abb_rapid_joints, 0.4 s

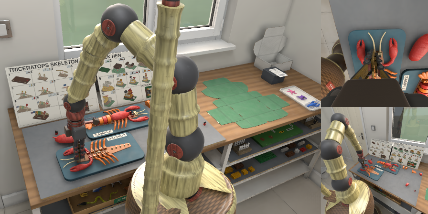R joints -15 13 41 101 0 24 -60, 484 124 60, 0 0 -100, 97 -25 0, 0. Torso joints 212. Base. Camera -407 604 1000, 56 -61 -56, -69 -72 9
MoveAbsJ [-15.3,12.8,41.5,101.1,-0.3,24.2,-59.9], vmax, fine, tool0;
g_MoveTo 0.0;
Set_torso [211.7];
Set_base [0.0,0.0,0.0];

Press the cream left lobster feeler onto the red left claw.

MoveAbsJ [-15.3,13.9,41.9,100.4,-0.3,23.2,-59.8], vmax, fine, tool0;
g_MoveTo 0.5;
Set_base [0.2,0.1,0.0];
